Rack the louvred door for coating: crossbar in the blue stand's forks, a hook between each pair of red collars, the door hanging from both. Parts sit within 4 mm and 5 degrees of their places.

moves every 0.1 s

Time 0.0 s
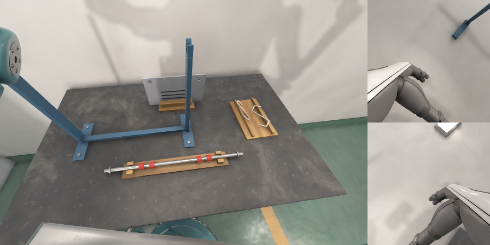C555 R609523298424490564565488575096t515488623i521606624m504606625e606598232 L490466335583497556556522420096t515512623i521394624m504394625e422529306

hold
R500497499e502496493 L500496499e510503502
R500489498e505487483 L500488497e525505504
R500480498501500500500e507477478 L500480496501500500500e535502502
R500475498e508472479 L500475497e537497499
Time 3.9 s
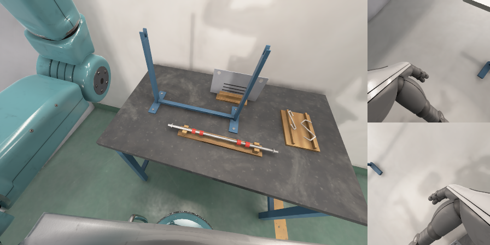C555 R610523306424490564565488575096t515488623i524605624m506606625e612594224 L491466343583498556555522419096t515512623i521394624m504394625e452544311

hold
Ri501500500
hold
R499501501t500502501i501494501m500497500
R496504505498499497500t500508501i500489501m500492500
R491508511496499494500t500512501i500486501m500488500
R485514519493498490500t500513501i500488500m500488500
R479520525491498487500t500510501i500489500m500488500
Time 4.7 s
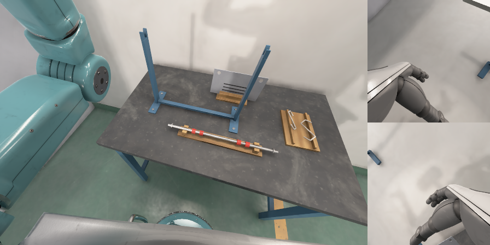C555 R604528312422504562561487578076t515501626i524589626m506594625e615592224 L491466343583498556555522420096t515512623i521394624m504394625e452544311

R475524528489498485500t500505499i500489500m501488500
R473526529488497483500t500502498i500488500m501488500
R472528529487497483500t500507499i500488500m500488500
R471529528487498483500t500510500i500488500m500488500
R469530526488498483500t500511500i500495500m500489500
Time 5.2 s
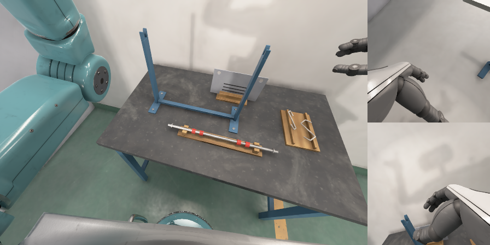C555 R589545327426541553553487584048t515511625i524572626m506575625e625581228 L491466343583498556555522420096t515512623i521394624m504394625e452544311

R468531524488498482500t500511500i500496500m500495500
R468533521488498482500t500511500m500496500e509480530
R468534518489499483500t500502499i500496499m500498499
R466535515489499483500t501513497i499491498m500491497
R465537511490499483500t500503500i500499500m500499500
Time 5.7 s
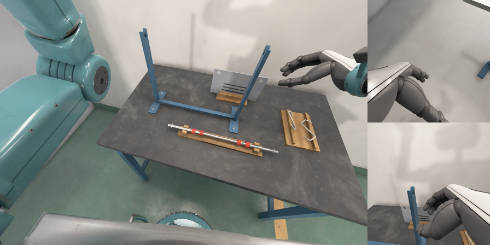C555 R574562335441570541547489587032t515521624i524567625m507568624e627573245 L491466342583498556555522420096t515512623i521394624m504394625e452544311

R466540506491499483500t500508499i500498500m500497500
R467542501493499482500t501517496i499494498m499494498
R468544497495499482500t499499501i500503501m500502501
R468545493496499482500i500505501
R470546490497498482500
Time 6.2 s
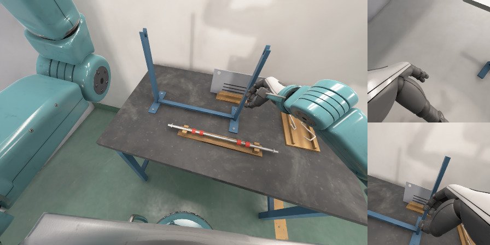C555 R556588334470591530541484590025t515527624i523568625m506568625e615581258 L491466342583498556555522420096t515512623i521394624m504394625e452544311

R471546487498498483500t500495501
R472547484499498483500
R474546483500498483500e478518500
R476544483501497484500e480516498
R479540483502497486500e481516496
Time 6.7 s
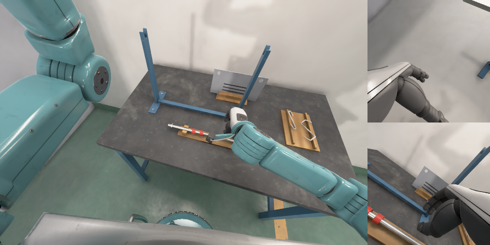C555 R544611327496596529531473591029t515525625i523569626m507569625e603591260 L491466343583498556555522420096t515512623i521394624m504394625e452544311

R484531486502498489500e484513496
R489520490501499493500
R495510495500499496500
hold
R500501500
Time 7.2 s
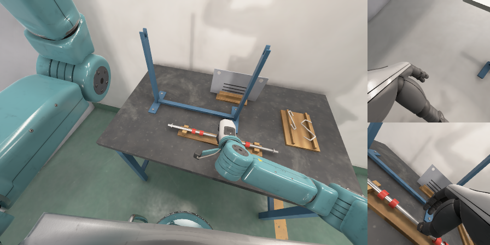C555 R540621322507595531525468591029t515525625i523569626m507569625e598595258 L491466342583498556555522419096t515512623i521394624m504394625e452544311

hold
R500501500t500502500i500499500m500499500
R501509502i500498500
R503517505500501501500
R503521506m500499500
R502520506
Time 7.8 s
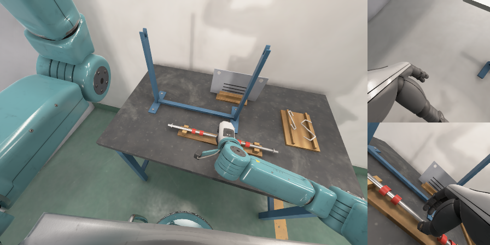C555 R540625323506595531527469591026t515526625i523568626m506568625e598596256 L491466342583498556555522419096t515512623i521394624m504394625e452544311

R501516505
R501512504
R501507502
hold
hold
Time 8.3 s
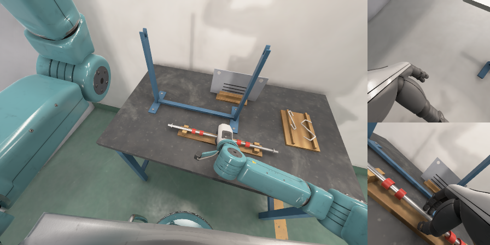C555 R541632325506595531527469591026t515526625i523567626m506567625e598597255 L491466342583498556555522420096t515512623i521394624m504394625e452544311

hold
Rt500505500i500495500m500495500
hold
R500499500t500505500i500494500m500495500
Rt500505500i500494500m500494500
Rt500505500i500494500m500495500
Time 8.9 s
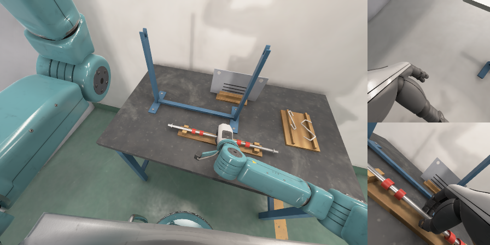C555 R541632325506595531527468591013t515533625i524561626m507561626e598597255 L491466342583498556555522420096t515512623i521394624m504394625e452544311

Rt500505500i500498500m500494500
Rt500505500m500500499
Rt500504499i500496499m500497499
Rt501512495i499492497m499494496
Rt502519492i498488496m499489495
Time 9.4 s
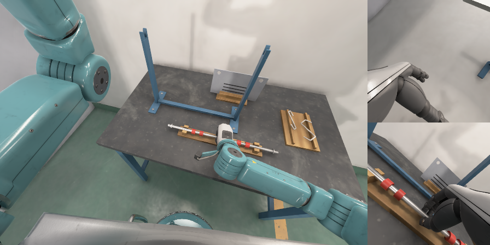C555 R541632325506595531527469591007t515536624i524558626m506558625e598597255 L491466342583498556555522419096t515512623i521394624m504394625e452544311

Rt502521491i498488495m499489494
Rm499490496
hold
hold
Ri497489496
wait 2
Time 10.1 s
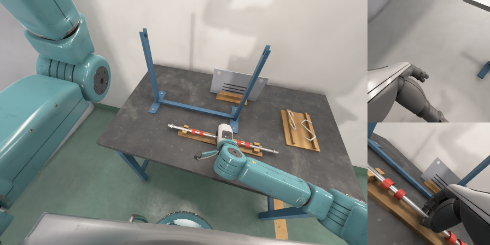C555 R541632325506595531527469591006t515537624i524558625m505558625e598597255 L491466342583498556555522419096t515512623i521394624m504394625e452544311

hold
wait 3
Rm498497500
Rm498495500
hold
R500498500m499493499
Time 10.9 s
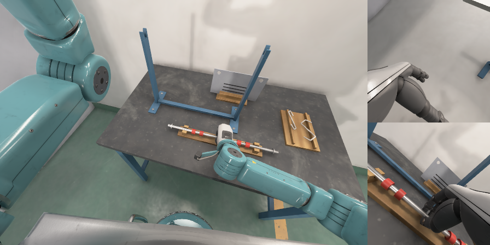C555 R541632325506595531527469591006t515537624i523558626m503558627e598597255 L491466342583498556555522419096t515512623i521394624m504394625e452544311

Ri498488495m501491496
Rm501490495
hold
hold
hold
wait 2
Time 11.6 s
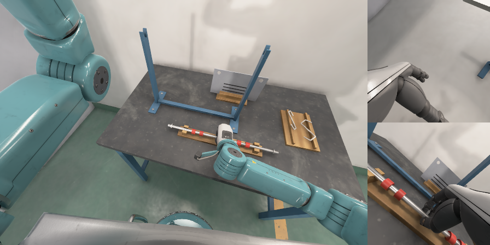C555 R541632325506595531527469591005t515537624i524557625m503557627e598597255 L491466342583498556555522419096t515512623i521394624m504394625e452544311

hold
hold
R500490500
R500482500e501495507
R500477500e502494509
R498475500e499496509
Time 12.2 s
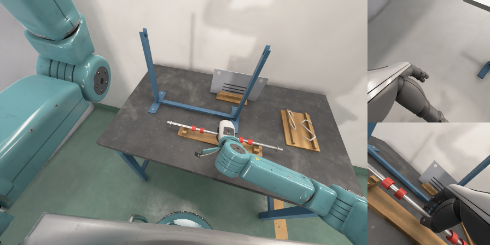C555 R541625325506595531527468591001t515539623i523556625m503554626e598595257 L491466343583498556555522419096t515512623i521394624m504394625e452544311

R488471506500499502500e491497514
R476469512501498504500e482497520
R466469517501496505500t502513494i498491496e475497524
R462471519501495505500e472496525
R461472520502495506500i499493497e470494525
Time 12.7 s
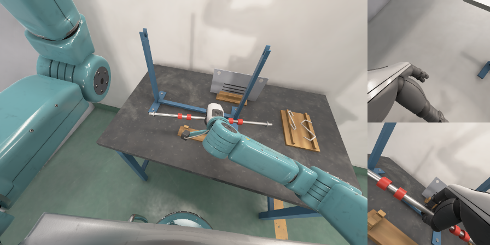C555 R525610333497595532524469592000t515545621i523553623m503550624e588594268 L491466343583498556555522420096t515512623i521394624m504394625e452544311

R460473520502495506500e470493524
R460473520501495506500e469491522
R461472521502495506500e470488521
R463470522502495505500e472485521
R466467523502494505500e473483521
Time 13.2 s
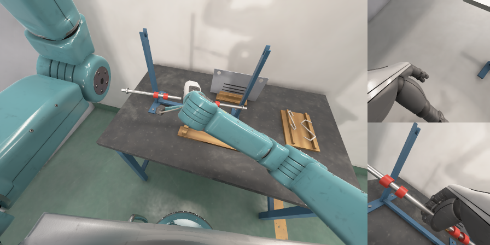C555 R504596345484593534518469593000t515545621i523553623m503550624e572588279 L491466343583498556555522420096t515512623i521394624m504394625e452544311

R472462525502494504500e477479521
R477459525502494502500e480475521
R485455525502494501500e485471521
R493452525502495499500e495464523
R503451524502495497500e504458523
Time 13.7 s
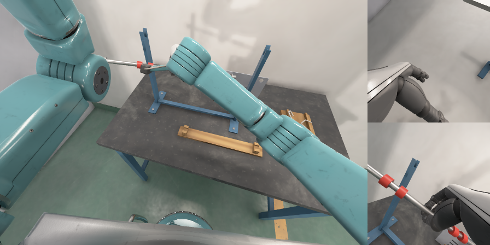C555 R495573359480592534509467594000t515545621i523553623m503550624e563573291 L491466342583498556555522420096t515512623i521394624m504394625e452544311

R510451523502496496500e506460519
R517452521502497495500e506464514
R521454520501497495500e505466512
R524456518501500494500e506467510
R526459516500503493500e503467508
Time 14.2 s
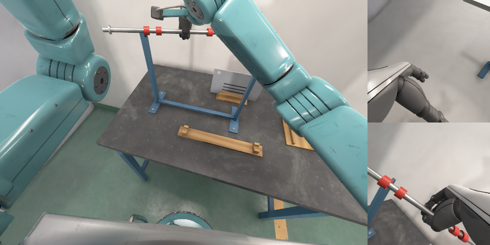C555 R505549370488593535502465593000t515545621i523553623m503550624e565554299 L491466342583498556555522420096t515512623i521394624m504394625e452544310

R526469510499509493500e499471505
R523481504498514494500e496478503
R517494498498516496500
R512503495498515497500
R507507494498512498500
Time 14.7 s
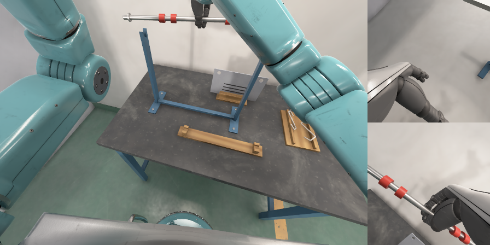C555 R515544371502594533520467592000t515545621i523553623m503550624e563545300 L491466343583498556555522420096t515512623i521394624m504394625e452544311

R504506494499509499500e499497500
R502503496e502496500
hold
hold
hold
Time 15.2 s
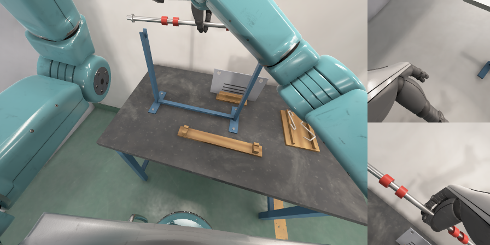C555 R517546370506595532527468591000t515545621i523553623m503550624e563544301 L491467343583498556555522419096t515512623i521394624m504394625e452544311

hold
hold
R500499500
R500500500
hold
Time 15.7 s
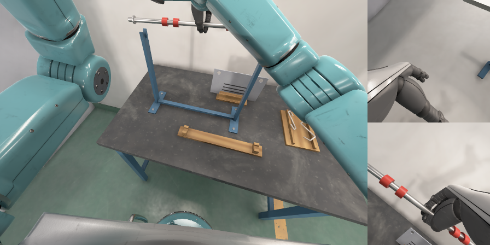C555 R517547370506595532527468591000t515545621i523553623m503550624e563545301 L491467343583498556555522419096t515512623i521394624m504394625e452544311

hold
R500498499
hold
R500501499499501500500
R500506499499503500500
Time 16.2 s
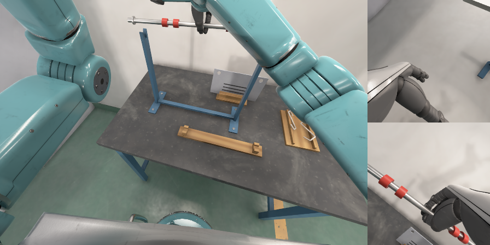C555 R517548370506595531528469591000t515545621i523553623m503550624e563545301 L491467343583498556555522419096t515512623i521394624m504394625e452544311

R500511499500505500500
R500514499500505500500e501501500
R499515499500505500500e503500500
R500515500500504500500e501503500
R500515500500503500500e500507499
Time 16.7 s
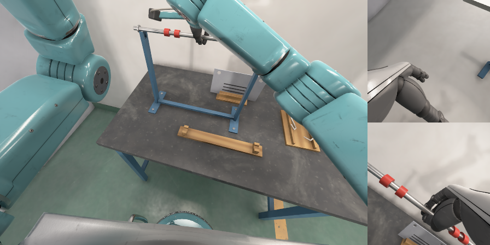C555 R517556370509595530535469588000t515545621i523553623m503550624e563546300 L491466342583498556555522419096t515512623i521394624m504394625e452544311

R500513499500502500500
R500510499
R500507499
R500505499
hold
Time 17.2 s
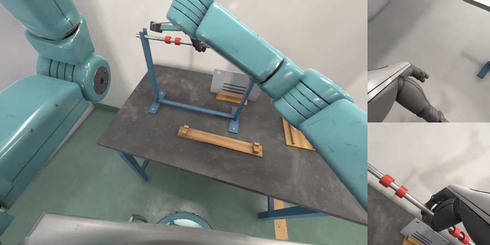C555 R517561369509595530536469588000t515546620i523553623m503550624e563550300 L491466342583498556555522419096t515512623i521394624m504394625e452544311

hold
R500500500t502508497i499495498m500498499
Rt500503499i500498499m500499500
Rt500499500i500501500m500501500
Rt500499500i500501500m500502500
Rt500498500i500502500m500502500
Rt500491502i500507501m500510501
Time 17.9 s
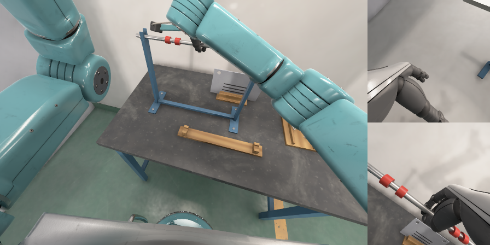C555 R517561370509595530536469588000t515544621i524555624m503552624e563550300 L491466343583498556555522419096t515512623i521394624m504394625e452544311

Rt500483502i502514501m501516501
Rt500483503i500513501m502516501
Rt500487502i500509501
Rm502505501
Rt500496501
